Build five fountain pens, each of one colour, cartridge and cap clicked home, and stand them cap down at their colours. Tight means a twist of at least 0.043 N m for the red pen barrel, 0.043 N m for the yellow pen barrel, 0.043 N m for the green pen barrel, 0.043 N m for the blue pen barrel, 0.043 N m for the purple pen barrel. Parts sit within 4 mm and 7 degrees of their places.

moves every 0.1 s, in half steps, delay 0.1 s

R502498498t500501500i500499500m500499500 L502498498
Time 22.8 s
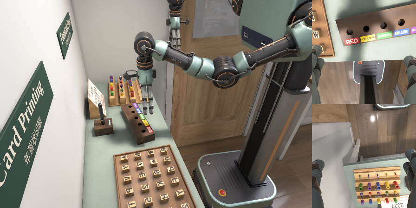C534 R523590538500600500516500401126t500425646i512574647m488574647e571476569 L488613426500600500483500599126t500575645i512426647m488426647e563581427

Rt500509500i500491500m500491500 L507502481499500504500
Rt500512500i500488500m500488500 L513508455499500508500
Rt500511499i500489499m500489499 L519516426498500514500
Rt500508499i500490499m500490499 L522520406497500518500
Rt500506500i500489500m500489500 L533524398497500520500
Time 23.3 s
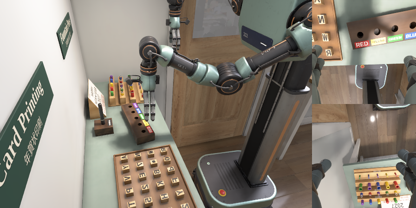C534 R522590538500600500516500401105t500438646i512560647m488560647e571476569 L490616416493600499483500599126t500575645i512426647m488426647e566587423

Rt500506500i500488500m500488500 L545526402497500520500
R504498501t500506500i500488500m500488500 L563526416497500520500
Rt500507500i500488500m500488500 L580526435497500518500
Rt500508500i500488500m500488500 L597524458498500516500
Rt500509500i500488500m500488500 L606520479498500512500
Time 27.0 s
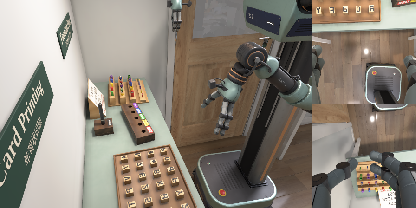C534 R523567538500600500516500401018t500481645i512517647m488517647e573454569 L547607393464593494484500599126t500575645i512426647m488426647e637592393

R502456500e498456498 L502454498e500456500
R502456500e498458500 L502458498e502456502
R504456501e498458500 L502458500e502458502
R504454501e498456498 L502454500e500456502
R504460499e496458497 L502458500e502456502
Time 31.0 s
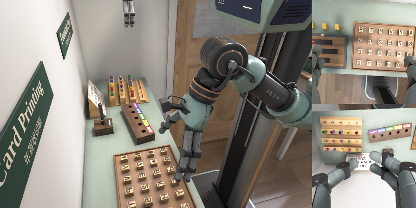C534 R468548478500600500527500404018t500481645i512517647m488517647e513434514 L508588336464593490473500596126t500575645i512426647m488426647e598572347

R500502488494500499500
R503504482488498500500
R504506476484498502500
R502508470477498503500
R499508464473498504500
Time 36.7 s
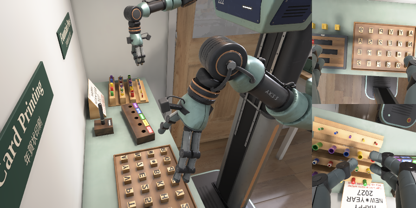C534 R474604506506599492550490414018t500481645i512517647m488517647e538530549 L508588335464593490473500596126t500575645i512426647m488426647e598572347

hold
R502506500500530500500
R504516501500562500500
R506524501500588500500
R506528501500604500500
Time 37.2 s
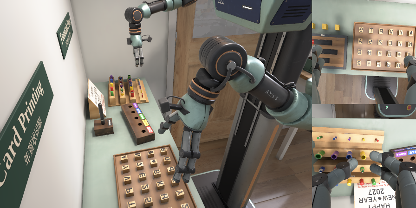C534 R474606506504599491524490403018t500481645i512517647m488517647e539530549 L508588335464593490473500596126t500575645i512426647m488426647e598572347

R508530501500614500500
R508530499500614500500
R510530498500614500500
R510530498500614500500
R511530496500612500500
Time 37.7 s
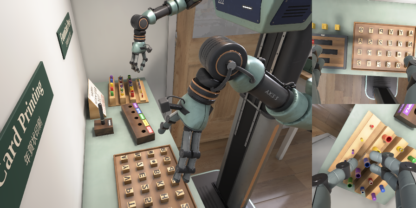C534 R475615506495599492431490428018t500481645i512517647m488517647e544532549 L508588335464593490473500596126t500575645i512426647m488426647e598572347

R511530494500614500500
R509530493500614500500
R509530493500616500500
R509532491500616500500
R510532489500612500500
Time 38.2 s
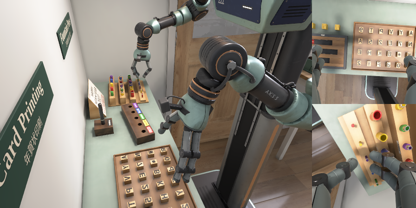C534 R477623505490600500403491522018t500481645i512517647m488517647e551545541 L508588335464593490473500596126t500575645i512426647m488426647e598572347

R508536489500608500500
R505542491500598500500
R503550492500566502500
R503552494500534500500
R504536499500512500500
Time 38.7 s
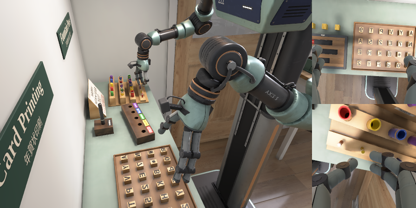C534 R478635503493600506447491584018t500481645i512517647m488517647e555559527 L508588335464593490473500596126t500575645i512426647m488426647e598572347

hold
hold
hold
hold
R500510500502500500500
R500520500
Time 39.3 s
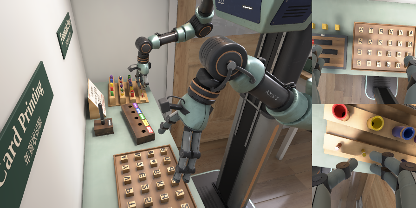C534 R478638503493600507450491586018t500481645i512517647m488517647e556561524 L508588335464593490473500596126t500575645i512426647m488426647e598572347

R500526500502500500500
R502522500
R502514498
hold
hold
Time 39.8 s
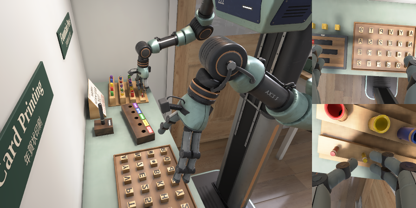C534 R478644503493599508450490586018t500481645i512517647m488517647e556564520 L508588335464593490473500596126t500575645i512426647m488426647e598572347

hold
Rt500505500i500495500m500495500
R502498502500502500500
Rt500505500i500495500m500495500
Rt500505500i500495500m500495500
Rt500505500i500495500m500495500
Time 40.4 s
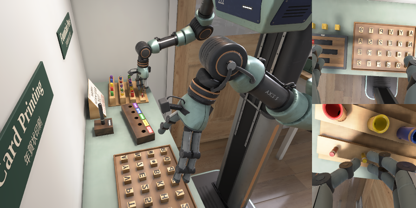C534 R478644503493599508450490586008t500487645i512512647m488512647e556564520 L508588335464593490473500596126t500575645i512426647m488426647e598572347

Rt500505500i500495500m500495500
Rt500505500i500494500m500494500
R502494500t500502499i500497499m500498499
R502470500t500505497i500494497m500497498
R500444498t500509495i500491495m500495497
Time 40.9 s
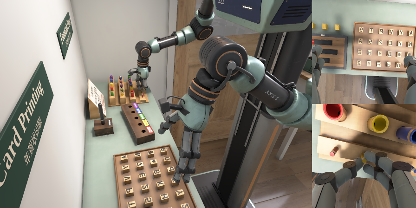C534 R478643503493599508450490586000t500491646i512508648m488505646e555564520 L508588335464593490473500596126t500575645i512426647m488426647e598572347

R488422488500498502500m500495497
R473416478499498504500t500509496i500490496m500495498
R447438460501500506500
R427468445501500506500m500497499
R417488435501500506500
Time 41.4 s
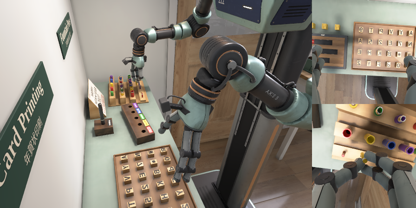C534 R470626497490599508450488586000t500493644i512508647m488502644e551561523 L508588336464593490473500596126t500575645i512426647m488426647e598572347

R422496440503500507500
R442506455503500507500
R466512473
R487510490
R498502498500500502500
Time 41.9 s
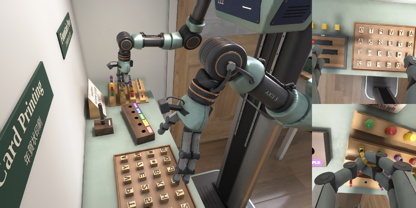C534 R454627486486599510451485586000t500493644i512508647m488502644e540570502 L507589335464593490473500596126t500575645i512426647m488426647e598572347

hold
R502498500
hold
R502502500
R502506502
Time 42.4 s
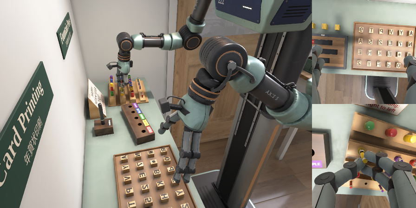C534 R454627486485598510451484586000t500493644i512508647m488502644e539570502 L508588335464593490473500596126t500575645i512426647m488426647e598572347

R504512503t500507497i500489495
R502512502
R502508500
R502502500
hold
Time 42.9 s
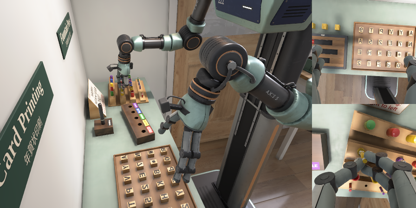C534 R454630486485598510451484586000t500493644i512508647m488502644e539570501 L508588335464593490473500596126t500575645i512426647m488426647e598572347

hold
R502502500t500506497i500492496m500498499
R502504500t500502499i500497499m500499500
Rt500499500i500501500m500501500
R500496500t500498500i500502500m500502500
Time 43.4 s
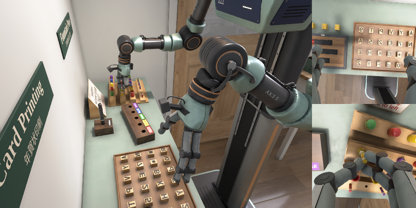C534 R454631486485598510451484586000t500492645i512509647m488502645e540570501 L508588335464593490473500596126t500575645i512426647m488426647e598572347

R502478500t500497500i500503500m500504500
R506460501t500496500i500504500m500505500
R520460503500500498500t500492500i500507499m500511501
R539476508499500496500i500506500m500511502
R565490514499500496500t500496501
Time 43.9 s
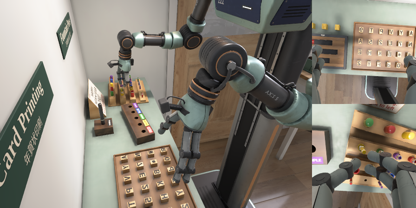C534 R456625486486599510451485586011t500485645i512515647m488510645e540570503 L508588335464593490473500596126t500575645i512426647m488426647e598572347

R586500519497500493500t500498501i500501500m500505501
R594506520497498491500
R586512519497500491500
R563530513499500494500
R539548508
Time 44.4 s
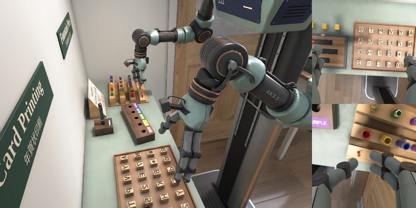C534 R477626491492599508450489586018t500482646i512517647m488517646e554566516 L508588335464593490473500596126t500575645i512426647m488426647e598572347

R518556503
R506552501
R502532498
R502512500500500500500
R502500500
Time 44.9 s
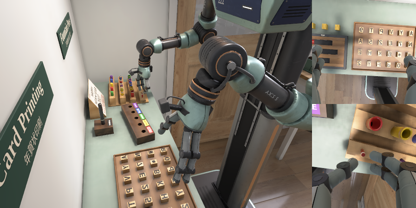C534 R481638491493599508449490586018t500482646i512517647m488517646e559567513 L507588335464593490473500596126t500575645i512426647m488426647e598572347

hold
R502500500
R502510500
R502520498
R500524498
R500522500
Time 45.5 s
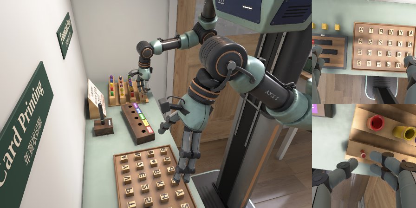C534 R481640491493599508449490586018t500482646i512517647m488517646e559568511 L508588335464593490473500596126t500575645i512426647m488426647e598572347

R502514500
hold
hold
hold
R504498501500502500500t500506500i500495500m500496500
hold
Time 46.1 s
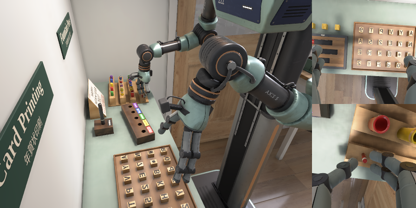C534 R480644491493599508449490586018t500482646i512517647m488517646e559569510 L508588335464593490473500596126t500575645i512426647m488426647e598572347

Rt500506500i500495500m500496500
Rt500506500i500495500m500495500
Rt500506500i500495500
Rt500506500i500495500m500495500
Rt500501500i500499500m500495500
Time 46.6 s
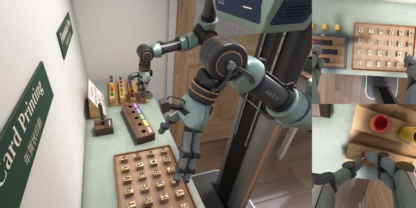C534 R481644491493599508450490586003t500491646i512510647m488511646e559568510 L508588335464593490473500596126t500575645i512426647m488426647e598572347

R502494500i500500499m500495500
R502470500t500504499i500496499m500499500
R497440504t500508497i500493498m500498499
R484418516t500512494i500490496m500496497
R467414531500500502500t500512494i500488495m500494497
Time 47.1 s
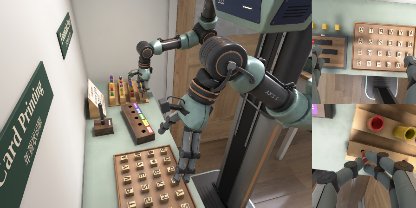C534 R480638492493599508450490586000t500493646i512510648m488506646e559567513 L508588335464593490473500596126t500575645i512426647m488426647e598572347

R444438552499500504500t500510495
R425470568501500504500
R416492574501500504500
R414496576501500506500i500487495
R418498573501500506500
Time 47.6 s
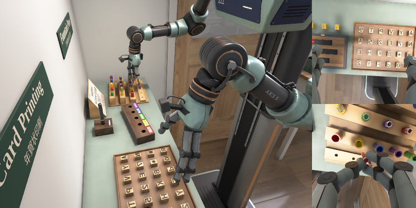C534 R465625505490599508450488586000t500495645i512510648m488503645e545559526 L508588335464593490473500596126t500575645i512426647m488426647e598572347

R423500569503500507500
R444506552503500507500
R465512533
R486508514
hold
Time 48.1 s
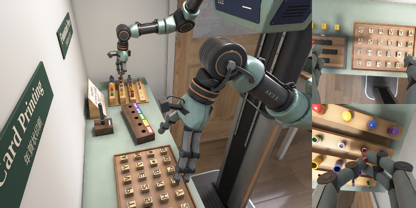C534 R448627521486599509451485586000t500495645i512510648m488503645e533556526 L507588335464593490473500596126t500575645i512426647m488426647e598572347

hold
hold
R504500499497498504500
R506500499
R506502501497498504500
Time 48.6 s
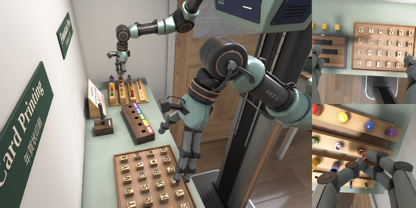C534 R447628521485598509451485586000t500495645i512510648m488503645e534556527 L508588335464593490473500596126t500575645i512426647m488426647e598572347

R504504501
R502508500
R502512500
R502508498
R502502498
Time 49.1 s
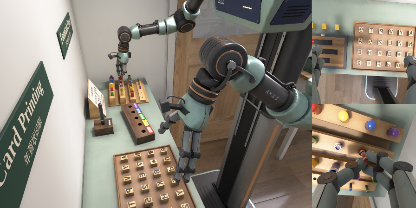C534 R447630521483598508450485585000t500495645i512510648m488503645e534556527 L508588335464593490473500596126t500575645i512426647m488426647e598572347

hold
Rt500508496i500486494
Rt500506498i500490496m500498499
R502500500t500502499i500496499m500499500
R502504500t500499500i500501500m500501500
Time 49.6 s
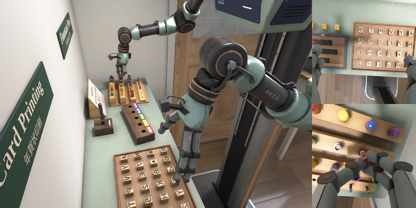C534 R447630521483598508450485585000t500494645i512510648m488503645e535556526 L508588335464593490473500596126t500575645i512426647m488426647e598572347

Rt500498500i500502500m500502500
R502496498t500497500i500503500m500504500
R502476498t500496499i500504499m500505500
R506458501t500490500i500508499m500510501
R519460511500500498500i500505499m500509501
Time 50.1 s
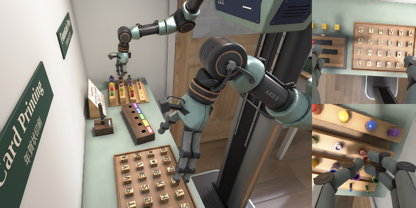C534 R447628521483598508450485586004t500490645i512514647m488508645e535556527 L508588335464593490473500596126t500575645i512426647m488426647e598572347

R537476526501500496500i500502499m500507501
R558492543499502492500m500504501
R575500554499502492500i500499500
R580504558499500490500
R577508554499500490500
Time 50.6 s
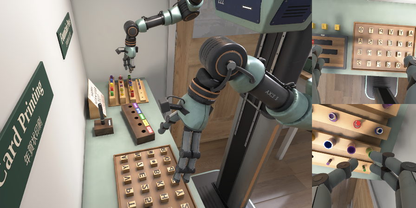C534 R460625531489599508450487586018t500482646i512517646m488517646e540545540 L508588335464593490473500596126t500575645i512426647m488426647e598572347

R559526539
R539546526501500496500
R518558513
R506552503
R503532496
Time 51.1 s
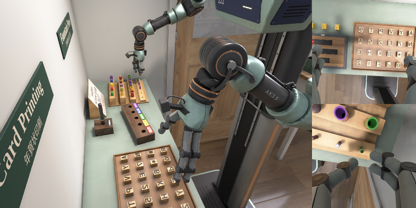C534 R471635539493599508450490586018t500482646i512517647m488517647e546540545 L508588335464593490473500596126t500575645i512426647m488426647e598572347

R502510498
hold
hold
R502510498
R502522498
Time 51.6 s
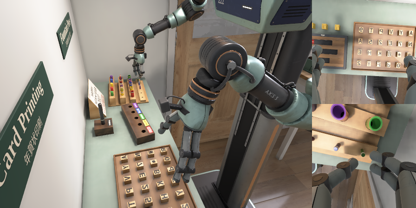C534 R471638539493599508450490586018t500482646i512517647m488517647e546545541 L508588335464593490473500596126t500575645i512426647m488426647e598572347

R502526498
R502522500
R502512500
R502502500
R502498498
